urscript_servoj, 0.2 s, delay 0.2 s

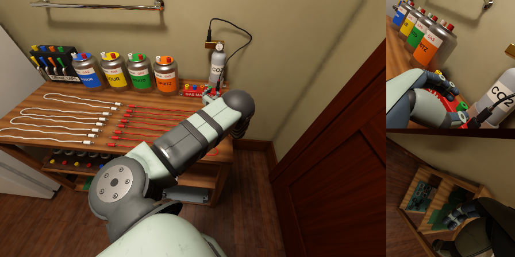R joints 162 22 -36 117 58 -40 -3, 166 -504 165, -65 39 -66, -12 -90 -41, 26, tips 13 20 104, 20 58 105, 5 59 105, -8 34 56. L joints 100 2 -8 81 69 21 156, 577 502 95, 87 49 -7, 50 -87 2, 26, tips 13 -20 105, 20 -59 105, 6 -58 105, -8 -34 55. Torso joints 592. Base. Head 52 50. Camera 102 60 581, 40 50 -77, 78 -62 0
servoj([2.8261, 0.3915, -0.6339, 2.0361, 1.0058, -0.6985, -0.0580]) # right
rq_move(173) # right
set_thumb([0.013, 0.020, 0.104]) # right
set_index([0.020, 0.058, 0.105]) # right
set_middle([0.005, 0.059, 0.105]) # right
set_ring([-0.008, 0.034, 0.056]) # right
servoj([1.7513, 0.0327, -0.1460, 1.4078, 1.2111, 0.3640, 2.7170]) # left
rq_move(173) # left
set_thumb([0.013, -0.020, 0.105]) # left
set_index([0.020, -0.059, 0.105]) # left
set_middle([0.006, -0.058, 0.105]) # left
set_ring([-0.008, -0.034, 0.055]) # left
set_torso([0.592])
set_base([0.000, 0.000, 0.0000])
set_head([0.8999, 0.8725])

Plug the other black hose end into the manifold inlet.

set_middle([0.005, 0.059, 0.106]) # right
set_ring([-0.008, 0.034, 0.055]) # right
servoj([1.7015, 0.0596, -0.1775, 1.2235, 1.1292, 0.3215, 2.5854]) # left
rq_move(172) # left
set_base([0.000, 0.000, -0.0001])
